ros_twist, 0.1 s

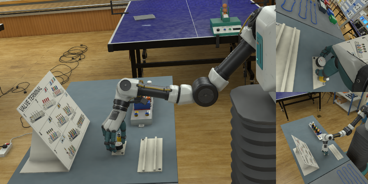R 592 -126 31, 1 0 -100, 50 87 1, 54, tips 15 12 125, 24 81 125, 6 82 125, -10 41 66, -21 39 59. Base. Camera 367 1267 795, 8 -93 -36, -99 -6 -9

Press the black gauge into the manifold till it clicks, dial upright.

twist: {linear: {x: 0.000, y: 0.000, z: 0.000}, angular: {x: 0.00, y: 0.00, z: 0.00}}
gripper: {position: 0.049}
thumb: {thumb_x: 0.000, thumb_y: 0.071, thumb_z: 0.000}
index: {index_x: 0.000, index_y: -0.061, index_z: 0.000}
middle: {middle_x: 0.000, middle_y: -0.060, middle_z: 0.000}
ring: {ring_x: 0.000, ring_y: 0.000, ring_z: 0.000}
little: {little_x: 0.000, little_y: 0.000, little_z: 0.000}
cmd_vel: {linear: {x: 0.000, y: 0.000}, angular: {z: 0.00}}
